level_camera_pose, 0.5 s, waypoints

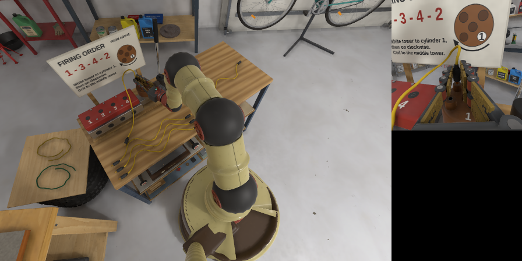R -331 776 746, -79 -1 61, 61 -1 79, 15. Base. Camera 960, 0 88 47, 100 0 0
R417694437421499561561499579015 B500500500

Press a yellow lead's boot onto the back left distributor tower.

R418698436421500561561499579000
